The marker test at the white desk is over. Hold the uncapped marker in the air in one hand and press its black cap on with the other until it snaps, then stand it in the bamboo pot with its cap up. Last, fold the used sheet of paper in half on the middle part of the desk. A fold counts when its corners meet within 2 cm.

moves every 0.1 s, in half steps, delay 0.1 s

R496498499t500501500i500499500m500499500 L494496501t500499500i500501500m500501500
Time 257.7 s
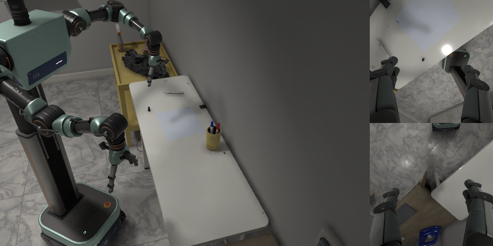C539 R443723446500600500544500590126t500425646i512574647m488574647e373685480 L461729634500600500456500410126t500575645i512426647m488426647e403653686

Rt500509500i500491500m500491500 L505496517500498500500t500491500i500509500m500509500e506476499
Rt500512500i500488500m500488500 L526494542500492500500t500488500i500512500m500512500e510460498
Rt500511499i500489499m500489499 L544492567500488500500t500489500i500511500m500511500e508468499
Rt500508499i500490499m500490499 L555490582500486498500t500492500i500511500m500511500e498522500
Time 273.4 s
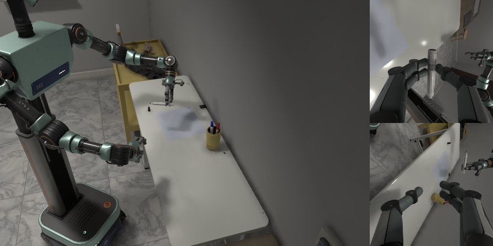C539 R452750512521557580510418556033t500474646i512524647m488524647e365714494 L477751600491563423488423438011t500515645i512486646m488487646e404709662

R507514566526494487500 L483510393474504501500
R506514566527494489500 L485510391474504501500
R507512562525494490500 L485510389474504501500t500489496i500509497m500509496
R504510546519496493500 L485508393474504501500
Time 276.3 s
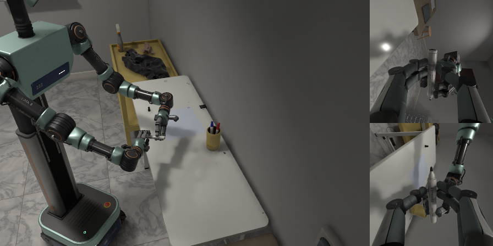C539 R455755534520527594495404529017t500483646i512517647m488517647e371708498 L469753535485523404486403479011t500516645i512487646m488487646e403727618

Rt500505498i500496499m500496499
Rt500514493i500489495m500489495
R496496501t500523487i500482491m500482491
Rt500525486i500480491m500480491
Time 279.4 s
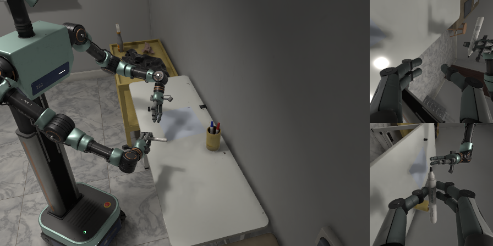C539 R459754530529527592501404528010t500487645i512515646m488515646e370709497 L461764586490566425482425436037t500528645i512474646m488473646e393719659

R542496452503538508500 L473528598534500496500
R542496452504538510500 L473528598536500496500
R542496452506538509500 L473528600536498496500
R541496454503536508500 L474528596534498496500
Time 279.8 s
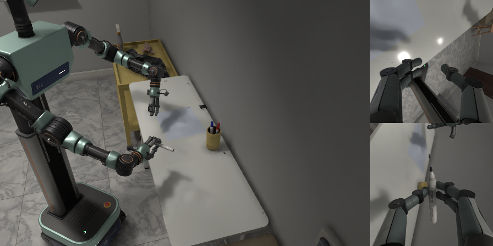C539 R469754520551527582515404523010t500487645i512515646m488515646e368712496 L455771608493583445480445419037t500528645i512474646m488473646e389707674

R542498452504536510500 L473530598536500496500
R542496452504536510500 L473530598536498496500
R543496454503536508500 L472528596536498496500
R543496454503536508500 L473528598536498496500
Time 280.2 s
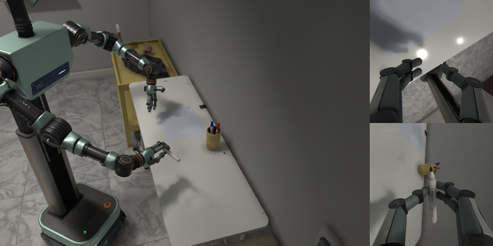C539 R479754510568529567527405514010t500487645i512515646m488515646e367712495 L450778629496595468480468408037t500528645i512474646m488473646e387694684

R543494454504536510500 L472528596536500496500
R537496459504534510500 L475526588532500496500
R529496469501526506500 L480520569526498497500
R517496481501516504500 L485510543516498497500
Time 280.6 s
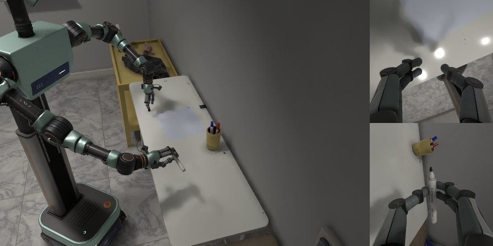C539 R489754500581533548535407504010t500487645i512515646m488515646e369710495 L445785650499600492480492402037t500528645i512474646m488473646e388684689

R506496491500508502500 L491502518508500499500
L496498503
hold
hold
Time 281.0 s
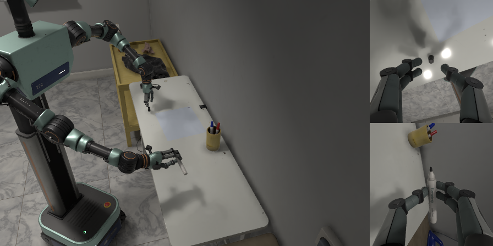C539 R492753497584534542537407501010t500487645i512515646m488515646e370709495 L444787656500600500481500402037t500528645i512474646m488473646e387683689

L496518503t500499500
L494538503t500496499i500503500m500503500
L494542499t500497500
L498532498t500497500m500502500
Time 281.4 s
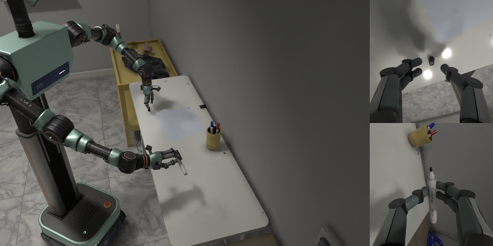C539 R492754497584534542537407501010t500487645i512515646m488515646e370709495 L444791656500600500481500402035t500527645i512474646m488474646e383690687

L498528498t500493498i500506499m500505499
L498526498t500499500i500501500m500501500
L496516499t500495499i500504499m500504499
Lt500501501i500501500m500500501
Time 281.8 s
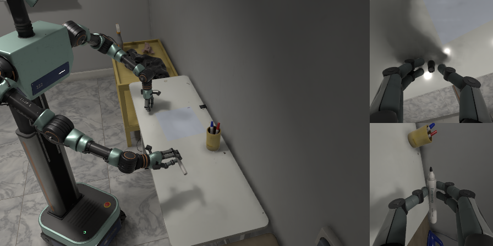C539 R492754497584534542537407501010t500487645i512515646m488515646e370709495 L444798656500600500481500402025t500521644i512479646m488478646e379700682

Lt500502501i500499501
L498496500i500498501
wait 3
L498496500
hold
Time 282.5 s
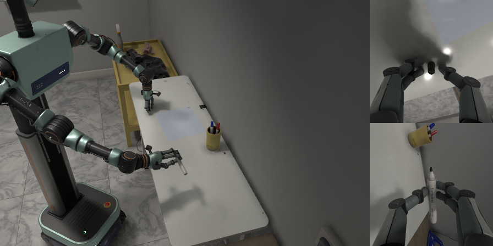C539 R492754497584534542537407501010t500487645i512515646m488515646e370709495 L444799656500600500481500402028t500523645i512478647m488478647e379701682

hold
hold
Lt500495500i500505500m500505500
hold
Lt500495500i500505500m500505500
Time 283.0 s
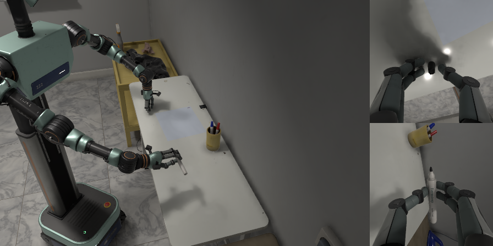C539 R492754497584534542537407501010t500487645i512515646m488515646e370709495 L444799656500600500481500402023t500521645i512480647m488480647e379701682

Lt500495500i500505500m500505500
Lt500495500i500505500m500505500
Lt500495500i500505500m500505500
Lt500495500i500505500m500506500
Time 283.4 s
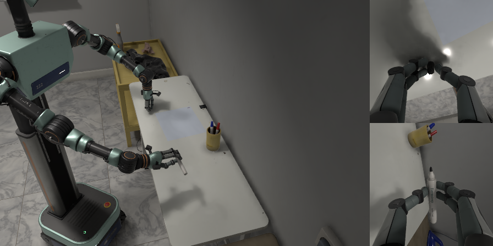C539 R492754497584534542537407501010t500487645i512515646m488515646e370709495 L444799656500600500481500402011t500514645i512486647m488486647e379701682

Lt500495500i500505500m500506500
Lt500501500i500506500m500501500
Lt500497499i500502499m500503499
L498498498t500492496i500504497m500506497
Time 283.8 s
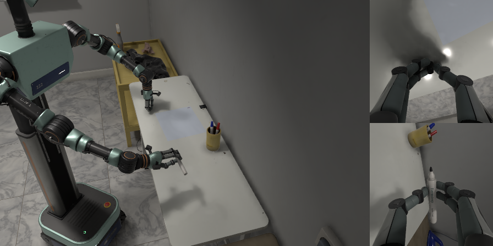C539 R492754497584534542537407501010t500487645i512515646m488515646e370709495 L444799656500600500481500402007t500513646i512490647m488488647e379701682

Lt500490496i500504497
hold
Rt500523488i500480491m500480491 Li500505498m500506497
Lt500493497i500506498m500507497
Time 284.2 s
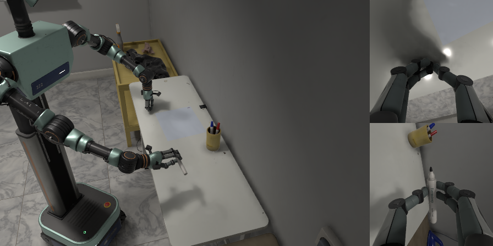C539 R492754497584534542537407501010t500487645i512515646m488515646e370709495 L444799656500600500481500402005t500511645i512490646m488489647e379701682

hold
hold
hold
L500464498
L501434492498498500500
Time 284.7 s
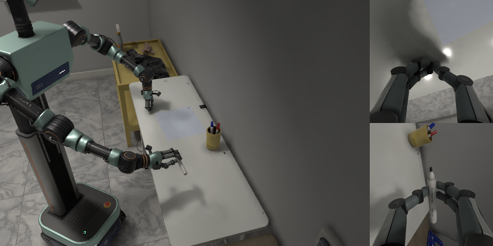C539 R492754497584534542537407501010t500487645i512515646m488515646e370709495 L444799656500600500481500402004t500511645i512490646m488489647e379701682

L508430464488492502500
L516442432478486504500
L525452410470482505500
L528464404468480506500
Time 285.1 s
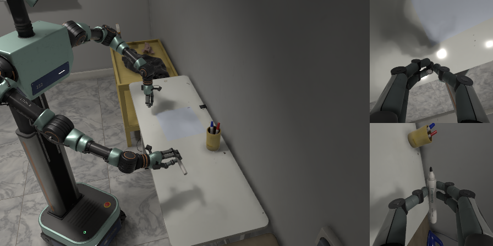C539 R492753497584534542537407501010t500487645i512515646m488515646e370709495 L446786649499600492486492401004t500511645i512490646m488489647e386688687

L527468402466480504500
L527468402466480504500
L525470402468480506500
L525472402468480506500
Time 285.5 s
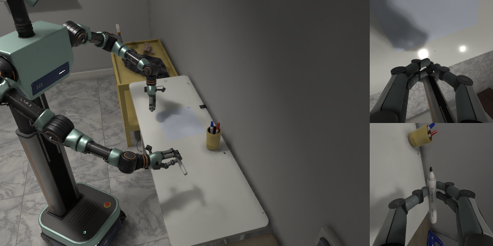C539 R492754497584534542537407501010t500487645i512515646m488515646e370709495 L453779627498595468501468405004t500511645i512490646m488489647e387698682

L525470402468480504500
L525470402468480504500
L527470400468478504500
L526472404468478506500
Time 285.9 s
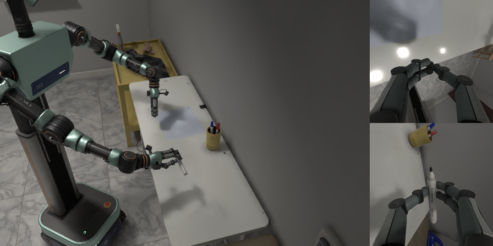C539 R492754497584534542537407501010t500487645i512515646m488515646e370709495 L459773606501585447517448416004t500511645i512490646m488489647e388710672

L525470402468480506500
L525470402468480504500
L525470400468480504500
L525472402468480504500
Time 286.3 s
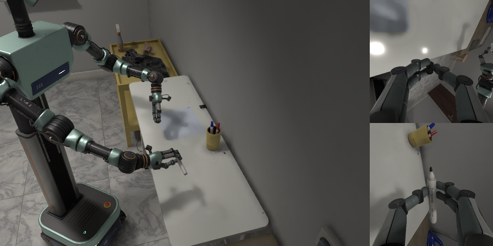C539 R492754497584534542537407501010t500487645i512515646m488515646e370709495 L465767584507570429531431434004t500511645i512490646m488489647e389720659

L527470400466478504500
L525472400468478506500
L523472402468480506500
L525472400468480504500
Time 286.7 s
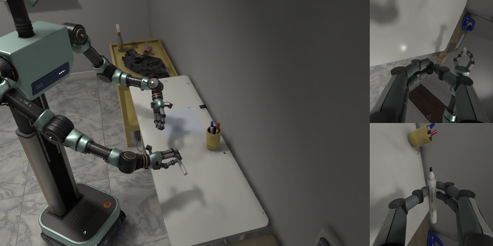C539 R492754497584534542537407501010t500487645i512515646m488515646e370709495 L472761563517552416542420458004t500511645i512490646m488489647e389728644

L525472398468480504500
L525470398468478504500
L523470400468478506500t500492497
L523472402470480505500t500491496i500507497m500508497
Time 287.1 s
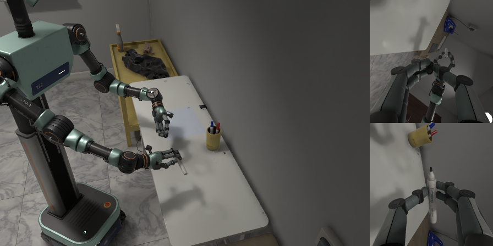C539 R492754497584534542537407501010t500487645i512515646m488515646e370709495 L478754541528532410549414485004t500511645i512490646m488489647e388733625

L525478408474484503500
L523488421482488501500t500490496m500509497
L520496440490492502500i500508497
L515500457t500491497i500506498m500508497
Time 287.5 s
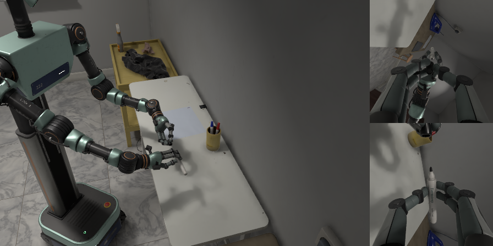C539 R492754497584534542537407501010t500487645i512515646m488515646e370709495 L484750521539516409552415507004t500511645i512490646m488489647e389732608

L508500476
hold
hold
hold
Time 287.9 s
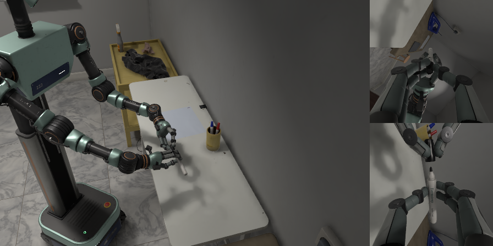C539 R492754497584534542537407501010t500487645i512515646m488515646e370709495 L486750515540515409553416509004t500511645i512490646m488489647e392730603

hold
hold
L496500503
hold
hold
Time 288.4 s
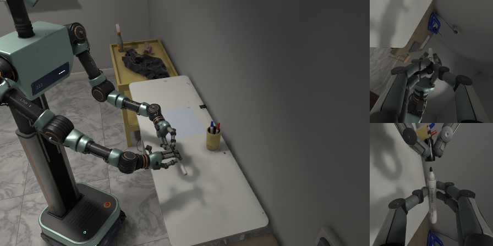C539 R492754497584534542537407501010t500487645i512515646m488515646e370709495 L486751515540515410553416509004t500511645i512490646m488489647e391731603

hold
L503498491t500487493i500510495m500512495
L507500483t500483492i500513495m500514494
L508502478t500483492
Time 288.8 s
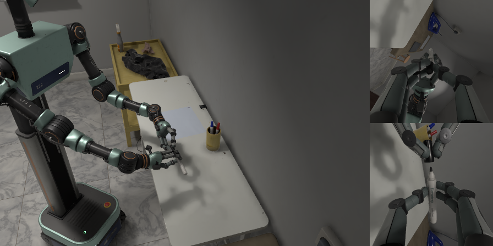C539 R492754497584534542537407501010t500487645i512515646m488515646e370709495 L487751514540515410553416509003t500510645i512490646m488489647e392730602

L506502479t500484492i500513495m500515494
L506500479t500487493i500511495m500513494
L506500479t500487494
L505500483
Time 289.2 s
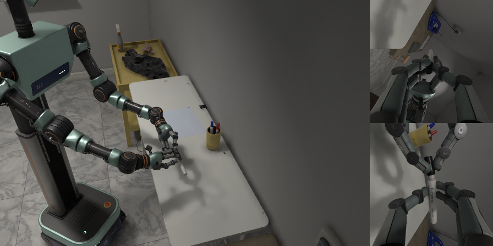C539 R492754497584534542537407501010t500487645i512515646m488515646e370709495 L489752509540515409553415509003t500510645i512491646m488489647e395728599

L505502483i500510496m500512495
L505502483t500485493i500510496m500513495
L507502481t500483492i500512495m500514494
L508500478t500481490i500513494m500516493
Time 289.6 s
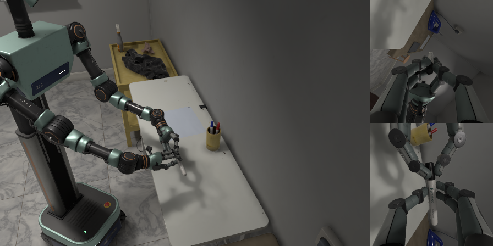C539 R492754495584534541537407501010t500487645i512514646m488515646e370709495 L490752506540515409553416509003t500510645i512491646m488489646e397726596

Rt500525486 L510500476i500515493m500517493
L510500474
L509500472
hold
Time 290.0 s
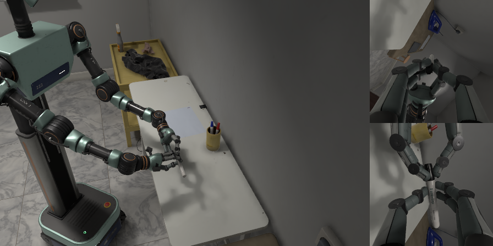C539 R493754494585535540537407502010t500487645i512514646m488515646e370708494 L491753504539515409553416509002t500510644i512492646m488489646e400724594

hold
hold
L495494495
L491492506
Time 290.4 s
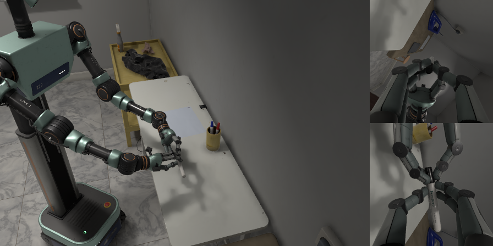C539 R492754494585535540537407501010t500487645i512513645m488515646e370708494 L492753503539515409553416509002t500510644i512492646m488488646e401723593

L488490512
L488492514500500500500
L489494508
hold
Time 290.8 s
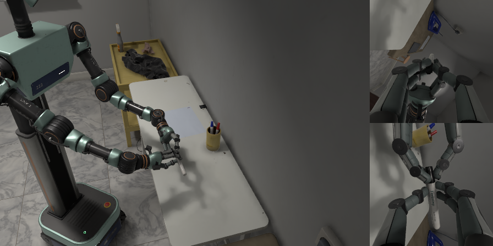C539 R492753497584534542537407501010t500487645i512514645m488515646e370709495 L491752506540515409553415509002t500510644i512492646m488489647e398726595

hold
hold
Rt500513494i500490497m500489496 Lt500483492i500513495m500516493
Rt500499500i500499500m500499500 Lt500484492i500512495m500515493
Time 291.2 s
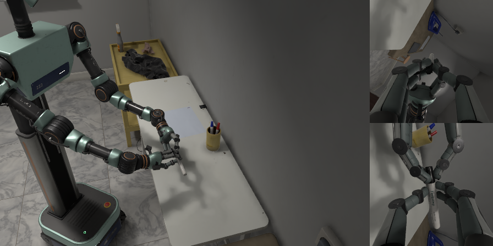C539 R492754497584534543537407501010t500487645i512514645m488515647e370709495 L490753506540515410553415509002t500510644i512492646m488489647e398726595

Rt500499500i500501500m500501500 Lt500484493i500511495m500514494
Rt500498500i500503500m500503500 Lt500485493
Rt500497500i500504500m500504500 Li500510495
Rt500491500i500508501m500508500 Lt500490496i500506498m500510496
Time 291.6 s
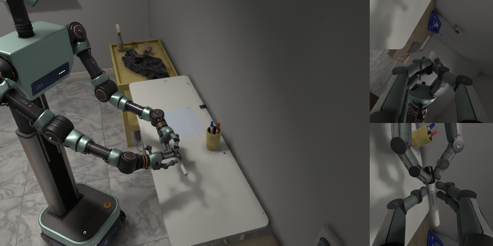C539 R492754497584534542537407501016t500484645i512516645m488518647e370709495 L490752506540515409553416509002t500510645i512492646m488489647e398726595

Rt500483500i500516501m500514500 L498496502
Rt500486500i500512501m500511499 L498496502
Ri500508500 Li500507497
hold
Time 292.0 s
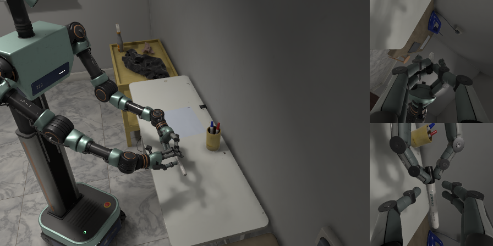C539 R492754497584534542537407501044t500469645i512529647m488530647e370709495 L490752506540515409553416509003t500511645i512491646m488489647e398726595

Rm500501500
hold
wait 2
R487492496
R472486489
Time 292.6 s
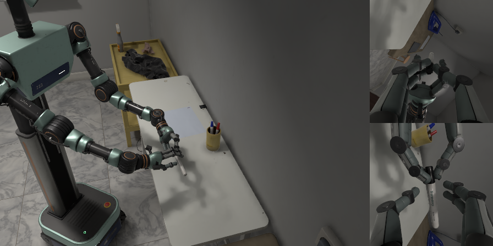C539 R492753497584534542537407501047t500467645i512531646m488532646e370709495 L490752506540515409553416509003t500511645i512491646m488489647e398726596

R458482483 L502500512498498500500
R449478478 L512504532496494501500
R451478478 L517508550492486501500
R460482483 L514508554486476500500
